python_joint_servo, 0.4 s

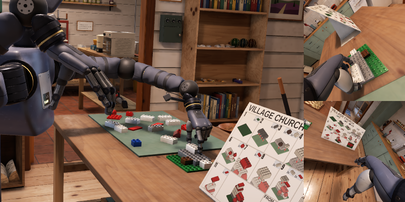R joints 101 105 -56 112 -81 95 -170, 327 -501 1109, 0 0 -100, 100 0 0, 96, tips 15 -12 123, 21 106 124, 4 106 125, -13 107 122, -28 104 102. L joints 88 35 -98 73 112 -51 -34, 630 125 844, -3 1 -100, -44 90 2, 37, tips 16 -12 124, 16 -84 125, 7 -45 63, -10 -42 56, -22 -42 51. Torso joints 595. Base. Camera 485 -1348 1295, -1 98 -19, 100 2 5
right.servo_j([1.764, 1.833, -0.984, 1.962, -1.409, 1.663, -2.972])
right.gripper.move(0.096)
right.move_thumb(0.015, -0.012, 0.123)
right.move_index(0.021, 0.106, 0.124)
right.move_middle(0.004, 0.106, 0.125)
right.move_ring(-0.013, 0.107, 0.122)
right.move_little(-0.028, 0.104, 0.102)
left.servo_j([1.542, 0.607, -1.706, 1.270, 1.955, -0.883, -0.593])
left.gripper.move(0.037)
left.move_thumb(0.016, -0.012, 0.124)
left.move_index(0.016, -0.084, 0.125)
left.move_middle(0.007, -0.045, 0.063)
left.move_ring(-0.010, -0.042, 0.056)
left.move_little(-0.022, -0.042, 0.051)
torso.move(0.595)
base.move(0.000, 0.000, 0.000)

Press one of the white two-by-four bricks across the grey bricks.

right.servo_j([1.764, 1.830, -0.981, 1.959, -1.409, 1.667, -2.972])
left.servo_j([1.552, 0.624, -1.716, 1.289, 1.981, -0.872, -0.605])
left.gripper.move(0.022)
left.move_thumb(0.019, -0.058, 0.110)
left.move_index(0.021, -0.036, 0.110)
left.move_little(-0.021, -0.042, 0.051)
torso.move(0.594)
